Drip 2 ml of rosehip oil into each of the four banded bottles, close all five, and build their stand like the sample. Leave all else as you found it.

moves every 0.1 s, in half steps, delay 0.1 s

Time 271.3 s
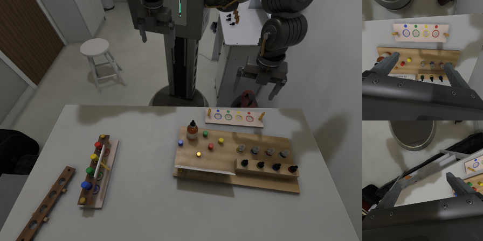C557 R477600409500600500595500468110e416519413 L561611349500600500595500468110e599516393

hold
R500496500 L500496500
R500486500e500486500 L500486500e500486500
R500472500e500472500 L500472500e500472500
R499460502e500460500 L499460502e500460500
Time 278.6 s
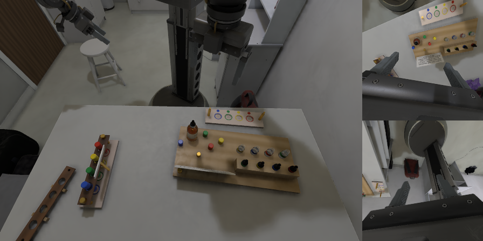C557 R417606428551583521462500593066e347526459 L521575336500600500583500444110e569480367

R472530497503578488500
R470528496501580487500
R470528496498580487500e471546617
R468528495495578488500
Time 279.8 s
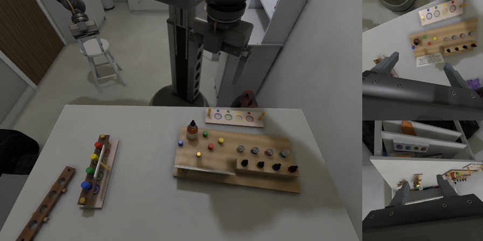C557 R397622426530567432592499540066e335557518 L521574336500600500583500444110e569480367

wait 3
R500500500
hold
L502500501500502500500
L504498500501504503500
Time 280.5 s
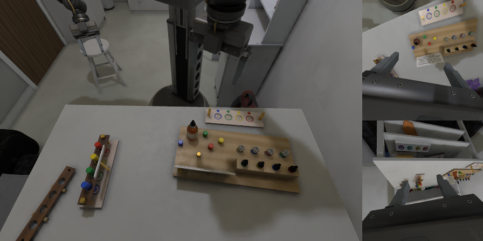C557 R397622426528567432593500538066e335558519 L521575336500600500583500444110e569480367

L504496500501506503500
L506494501501508503500
L510494503501512505500
L511494504501516505500
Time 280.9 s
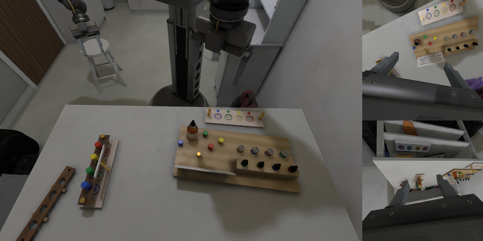C557 R397622426528567432592500538066e335558519 L522574336498600500580501440110e571480368

L514492504502518508500e522500513
L514492504502522508500
L513492505501524510500
L515492506500526512500
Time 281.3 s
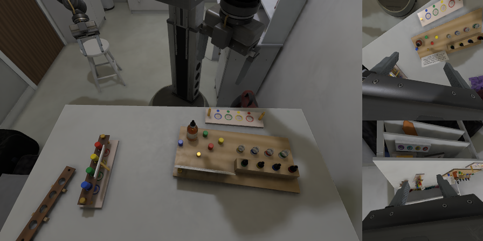C557 R397622426528567432592500538066e335558519 L524572336493600503571507430110e577481371

L516490509501530514500
L515490511500534516500e539512521
L513492510499536518500e539512521
L512494512498540520500e542520520
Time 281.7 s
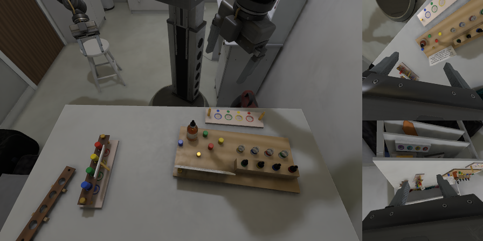C557 R397622426528567432592500538066e335558519 L527570338483598505552513416110e585484375

L509494512497542521500e544526519
L505494515493544524500e543530521
L504494516491548527500e543532521
L501494519490552529500
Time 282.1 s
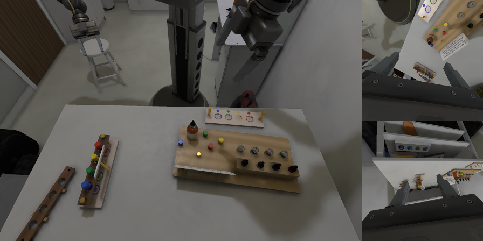C557 R397622426528567432592499538066e335558519 L529569341470595510521516404110e595489379

L495494520486554531500
L491496520483554534500
L488496521479558536500
L483494520477560540500
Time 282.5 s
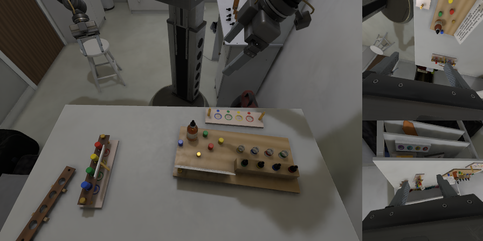C557 R397622426528567432592500538066e335558519 L528568345453587516479506402110e604498383

L480492523473560542500
L474492524470560543500e525560501
L469490526465562544500e519562495
L464488525462564549500e517564491
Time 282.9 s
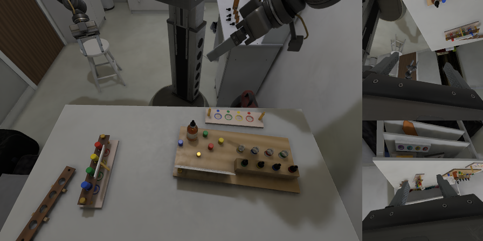C557 R397622426528567432592500538066e335558519 L524566350437574524441476423110e610510384

L462492522460560553500e508572486
L454502515459556555500e496582475
L441520505459550555500e482596459
L424542495461544551500e463608444
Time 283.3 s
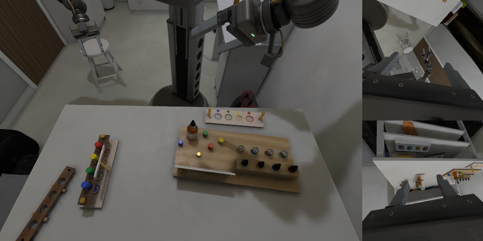C557 R397622426528567432592500538066e335558519 L516565355426556536433433467110e612525381

L407556492465536544500e444608433
L395562497468534539500e426600433
L386560509467536536500e409590430
L378552521465538533500e395578434
